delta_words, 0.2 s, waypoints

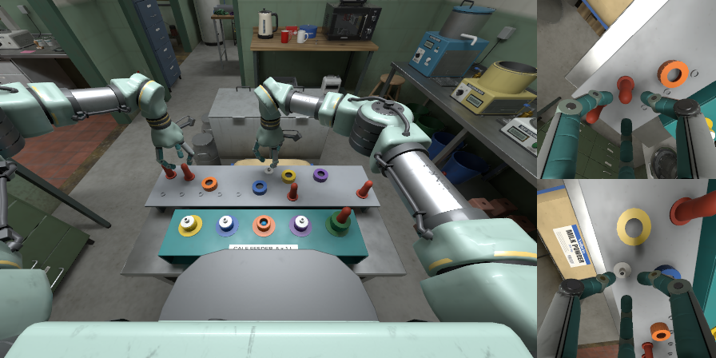R 6 470 483, 0 100 -1, -65 -1 -76, 36, tips 0 -26 147, 23 13 146, -22 13 146. L -314 453 461, 0 100 0, 98 0 -19, 46, tips 0 31 146, 26 -15 146, -27 -16 147. Base. Head 0 50. Camera 619, 0 77 64, 100 0 0

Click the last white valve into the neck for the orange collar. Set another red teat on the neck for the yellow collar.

R left 3 down 15 away 10 tipaway 0 open 1t500500500i501500500m500500500 L left 1 away 3 tipaway 0 open 1t500500500i501499500m500500500 B500500500
